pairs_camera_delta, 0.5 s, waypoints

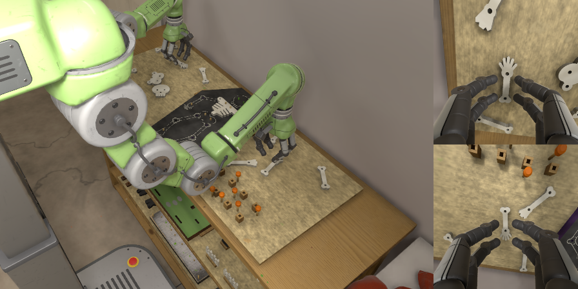R 160 20 1107, -2 69 72, -77 -47 43, 21, tips 18 -18 147, 18 19 146, -18 19 147, -18 -18 146. L -153 -340 1513, -1 69 72, -72 50 -49, 28, tips 18 22 147, 18 -22 147, -18 -22 146, -18 22 146. Base. Camera 893, 2 -69 -72

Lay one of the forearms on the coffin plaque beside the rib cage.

R: position x=+0 y=+0 z=+0 grip=+1 thumb thumb_x=+0 thumb_y=-1 thumb_z=-1 index index_x=+0 index_y=+0 index_z=+0 middle middle_x=+0 middle_y=+0 middle_z=-1 ring ring_x=+0 ring_y=+0 ring_z=+0 | L: position x=+5 y=-2 z=-11 rotation rx=+0.2 ry=+1.7 rz=+1.9 grip=+1 thumb thumb_x=+0 thumb_y=+0 thumb_z=+0 index index_x=+0 index_y=+0 index_z=+0 middle middle_x=+0 middle_y=+0 middle_z=+0 ring ring_x=+0 ring_y=+0 ring_z=+0 | base forward=+0 left=+0 turn_left=+0.0
